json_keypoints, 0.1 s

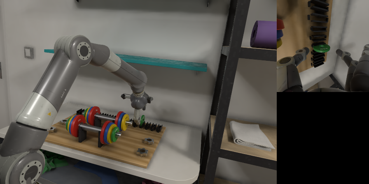R 785 -105 99, 53 4 -85, 85 6 53, 89, tips 0 -57 176, 30 125 157, 0 55 178, -30 125 156. Base. Camera -299 -486 522, 91 34 -24, 37 -92 9
{"arm": {"points": [721.6, -110.0, 200.9, 739.0, -108.7, 70.3, 831.3, -102.1, 128.2], "thumb": [0.0, -57.3, 175.8], "index": [30.3, 124.9, 156.8], "middle": [0.0, 55.1, 178.2], "ring": [-30.3, 125.1, 156.4]}, "base": [0.0, 0.0, 0.000]}

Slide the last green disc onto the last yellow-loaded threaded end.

{"arm": {"points": [722.0, -115.2, 187.8, 741.7, -114.3, 57.5, 832.7, -107.6, 116.8], "thumb": [0.0, -57.2, 175.8], "index": [30.3, 124.8, 156.9], "middle": [0.0, 54.8, 178.2], "ring": [-30.3, 125.4, 156.0]}}
